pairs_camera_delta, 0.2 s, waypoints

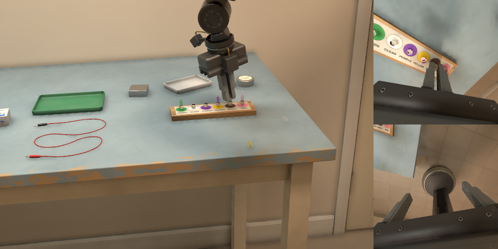R 418 -298 1033, 3 91 41, 81 -27 52, 110. L 105 -75 1232, 19 86 48, 87 -38 33, 7. Camera 489, -3 -91 -41

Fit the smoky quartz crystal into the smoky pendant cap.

R: position x=+0 y=+0 z=+0 | L: position x=+2 y=+2 z=+2 rotation rx=-3.7 ry=-2.7 rz=+6.2 grip=-7
